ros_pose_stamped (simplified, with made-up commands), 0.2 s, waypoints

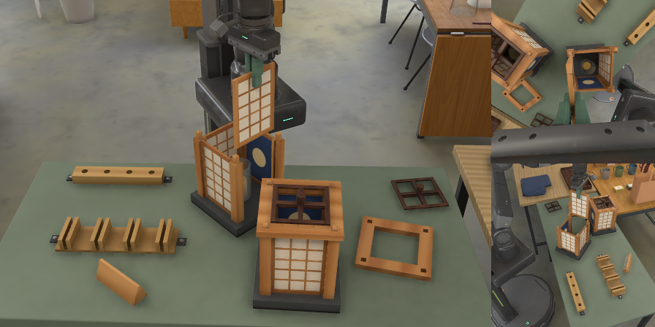R 488 -209 391, 0 0 -100, -96 -29 0, 5. Base. Camera 1502 -703 1013, -73 34 -60, 43 90 -2
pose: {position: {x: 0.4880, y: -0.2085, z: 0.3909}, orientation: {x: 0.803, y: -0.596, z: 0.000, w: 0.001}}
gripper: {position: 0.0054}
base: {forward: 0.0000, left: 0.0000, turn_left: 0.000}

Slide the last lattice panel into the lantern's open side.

pose: {position: {x: 0.4905, y: -0.2018, z: 0.3847}, orientation: {x: 0.798, y: -0.603, z: 0.000, w: -0.001}}
gripper: {position: 0.0046}
